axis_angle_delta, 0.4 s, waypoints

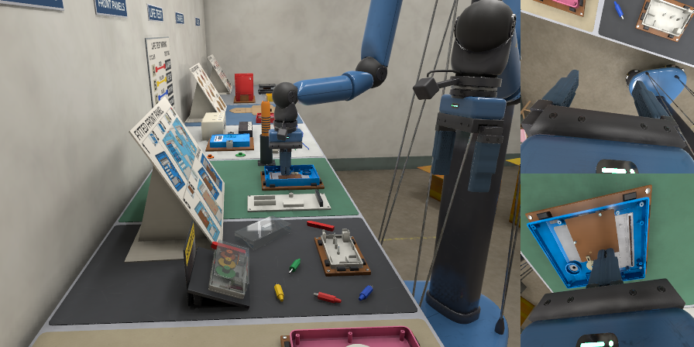R 456 -204 832, 0 0 -100, 90 -43 0, 3. L 493 404 1006, 11 5 -99, -34 -94 -8, 94. Base. Camera 1050 813 1227, -42 -85 -32, -89 45 -2

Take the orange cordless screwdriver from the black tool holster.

right position: 0.0 0.0 0.2; gripper: 1.8
left position: 0.0 0.0 0.3
base: 0.0 0.0 0.0
